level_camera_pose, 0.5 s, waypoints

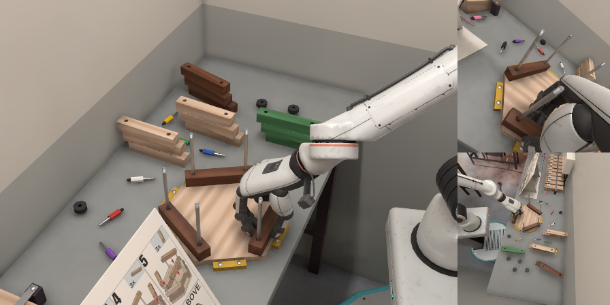R 78 926 822, 7 100 -3, -91 7 40, 24, tips 21 45 176, 34 90 178, 8 90 178, -14 61 80, -31 60 72. Base. Camera 969, 0 65 76, 100 0 0
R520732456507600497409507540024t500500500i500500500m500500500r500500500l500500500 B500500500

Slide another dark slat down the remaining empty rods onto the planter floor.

R520731455507600497409507541028t500497500i500503500m500503500l501500500
